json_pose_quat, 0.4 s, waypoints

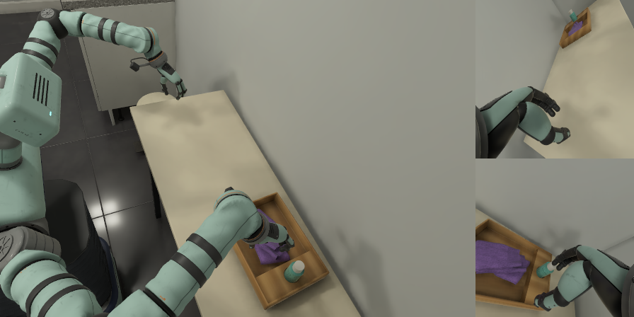R 626 -377 1000, 2 0 -100, 94 -34 2, 58, tips 13 4 105, 18 74 105, 3 74 106. L 588 269 923, 1 -1 -100, -75 66 -1, 32, tips 12 -17 104, 18 -61 105, 3 -62 105. Base. Camera 352 -587 1690, 35 52 -78, 91 -40 14
{"right": {"position": [0.626, -0.377, 1.000], "rotation": [0.006, 0.819, 0.574, 0.005], "gripper": 0.058, "thumb": [0.013, 0.004, 0.105], "index": [0.018, 0.074, 0.105], "middle": [0.003, 0.074, 0.106]}, "left": {"position": [0.588, 0.269, 0.923], "rotation": [0.001, -0.409, 0.912, -0.004], "gripper": 0.032, "thumb": [0.012, -0.017, 0.104], "index": [0.018, -0.061, 0.105], "middle": [0.003, -0.062, 0.105]}, "base": [0.000, 0.000, 0.000]}

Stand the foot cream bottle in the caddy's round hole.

{"right": {"position": [0.607, -0.365, 1.010], "rotation": [0.000, 0.815, 0.580, 0.000], "gripper": 0.059, "middle": [0.003, 0.074, 0.105]}, "left": {"position": [0.588, 0.269, 0.922], "gripper": 0.033, "thumb": [0.013, -0.017, 0.104]}}
